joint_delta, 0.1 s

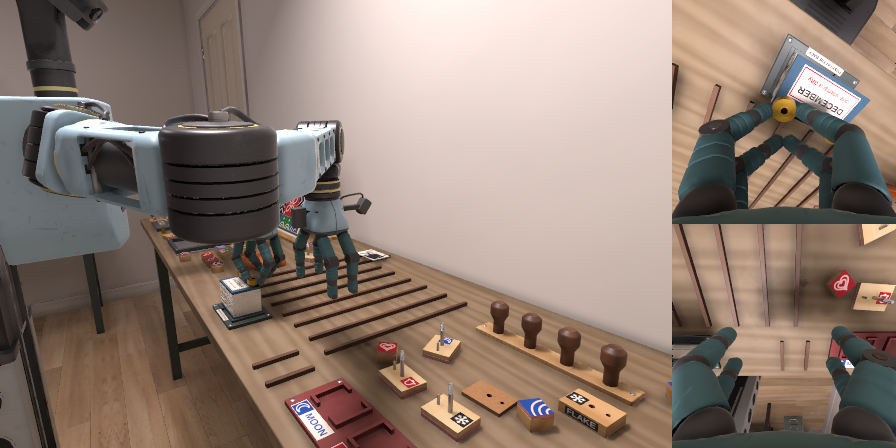R joints 73 72 -72 124 -93 94 -39, 392 -272 127, -1 0 -100, 0 -100 0, 94, tips 19 -55 131, 19 55 131, -19 55 131, -19 -55 131. L joints 91 3 -98 99 -90 82 -146, 346 -77 84, 0 1 -100, -47 88 1, 18, tips 18 17 131, 19 -17 130, -19 -8 128, -19 6 127. Torso joints 710. Base. Camera 90 -822 357, 50 84 -22, 85 -52 -4

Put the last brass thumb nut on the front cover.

R500500500500500500500501t500500500i500500500m500500500r500500500 L499489500487498499313486t500500500i500501499 B500500500
